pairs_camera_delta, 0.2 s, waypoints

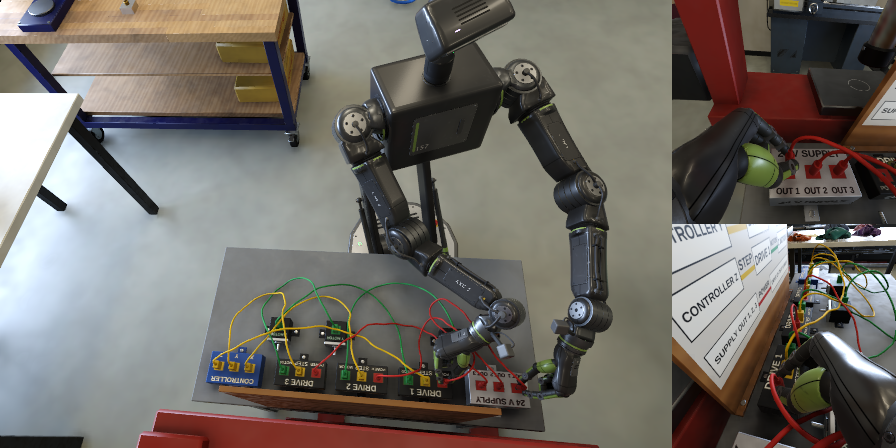R 266 372 974, -5 92 39, -99 -11 13, 0, tips 12 37 124, 18 58 127, 7 45 63, -10 43 56, -22 42 51. L 442 377 942, -57 48 66, -18 -86 47, 1, tips 19 -37 125, 15 -60 126, 7 -45 62, -10 -43 56, -22 -42 51. Base. Camera 1137, -8 -47 -88

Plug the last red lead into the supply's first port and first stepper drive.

R: position x=+0 y=+0 z=+2 rotation rx=+0.3 ry=-0.2 rz=-0.3 thumb thumb_x=+9 thumb_y=+13 thumb_z=-5 index index_x=+0 index_y=-15 index_z=-6 middle middle_x=+0 middle_y=+0 middle_z=+0 ring ring_x=+0 ring_y=+0 ring_z=+0 little little_x=+1 little_y=-1 little_z=+0 | L: position x=+0 y=+0 z=+0 rotation rx=+0.0 ry=+0.1 rz=-0.1 grip=-1 thumb thumb_x=+0 thumb_y=-12 thumb_z=-4 index index_x=+2 index_y=+12 index_z=-4 middle middle_x=+0 middle_y=+0 middle_z=+0 ring ring_x=+0 ring_y=+0 ring_z=+0 little little_x=+1 little_y=+1 little_z=+0 | base forward=+0 left=+0 turn_left=+0.0
